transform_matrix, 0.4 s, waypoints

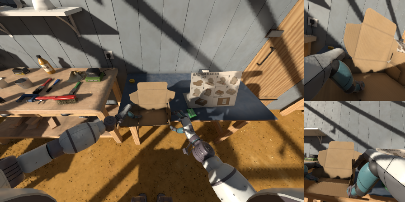R 509 -149 891, 61 55 -58, 74 -13 66, 75, tips 21 11 153, 29 106 154, 6 106 155. L 635 103 822, 22 -78 -59, -95 -4 -31, 68, tips 34 -19 153, 30 -110 154, 6 -104 154. Base. Head 0 49. Camera 141 0 1516, 66 0 -75, 0 -100 0
right matrix: -0.284 0.743 0.606 0.509 0.828 -0.129 0.546 -0.149 0.483 0.657 -0.579 0.891; gripper: 0.075; thumb: 0.021 0.011 0.153; index: 0.029 0.106 0.154; middle: 0.006 0.106 0.155
left matrix: -0.218 -0.950 0.225 0.635 -0.629 -0.040 -0.777 0.103 0.746 -0.310 -0.589 0.822; gripper: 0.068; thumb: 0.034 -0.019 0.153; index: 0.030 -0.110 0.154; middle: 0.006 -0.104 0.154
base: 0.000 0.000 0.000
head: -0.001 0.849

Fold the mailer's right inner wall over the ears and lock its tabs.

right matrix: -0.292 0.731 0.616 0.524 0.832 -0.123 0.540 -0.120 0.471 0.671 -0.573 0.892; gripper: 0.074; index: 0.030 0.105 0.155
left matrix: -0.229 -0.944 0.237 0.634 -0.639 -0.038 -0.768 0.101 0.734 -0.327 -0.595 0.813; gripper: 0.075; thumb: 0.021 -0.011 0.153; index: 0.030 -0.108 0.155; middle: 0.006 -0.105 0.154
head: 0.001 0.848
